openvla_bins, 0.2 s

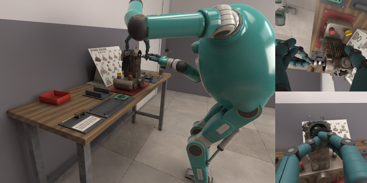R 77 -233 1097, -80 -37 48, 58 -25 77, 0, tips 0 -8 144, 12 2 144, -12 14 147. L -2 -250 985, 3 83 56, -96 -12 24, 103, tips 0 61 146, 12 -60 147, -12 -60 147. Base. Camera 1063, 4 -94 -33

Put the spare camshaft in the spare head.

126 127 129 130 128 129 0 128 128 128 128 128 128 128 128 128 128 128 128 128 128 128 209 128 128 128 128 128 128 128 128 128 128 128 128
